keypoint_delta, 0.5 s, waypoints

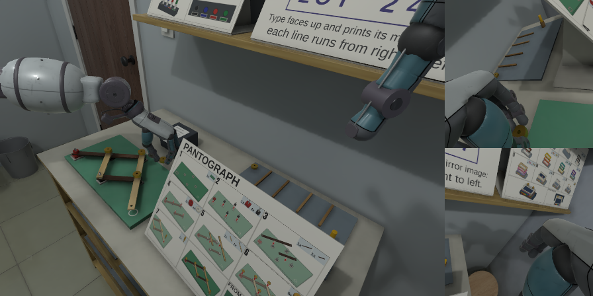R 192 87 174, 0 100 -1, 100 0 7, 119, tips 21 -14 152, 30 130 154, 6 130 155. L -176 511 649, 1 100 -1, -100 1 -2, 17, tips 22 -39 153, 34 -76 154, 9 -77 154. Base. Camera 609, 3 58 81, 100 -6 0

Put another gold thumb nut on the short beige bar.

R500500500500500499500499499t500500500 L358501482521499492483499515t500492498i499503499m500504498 B500500500
